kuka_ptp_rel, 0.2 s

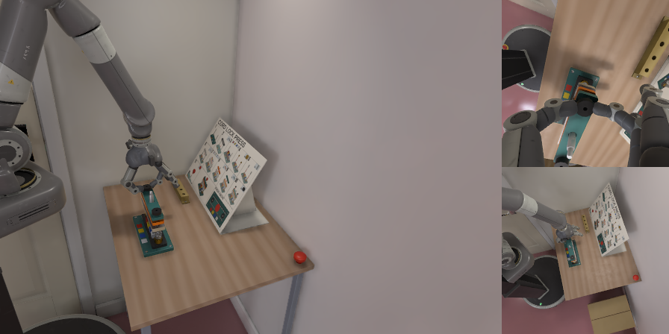R joints 7 18 -8 136 -1 28 -14, 421 -94 920, 3 -1 -100, 97 -24 3, 22, tips 0 -24 157, 30 102 174, 0 21 158, -30 98 175. Torso joints 788. Base. Camera -228 -884 1543, 77 45 -46, 54 -84 9

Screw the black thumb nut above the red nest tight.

PTP_REL {A1 -0.82, A2 0.19, A3 -0.82, A4 -0.04, A5 0.47, A6 -0.06, A7 3.02}
GRIP(7.1)
SET_index({index_x 0.0, index_y 1.4, index_z -1.9})
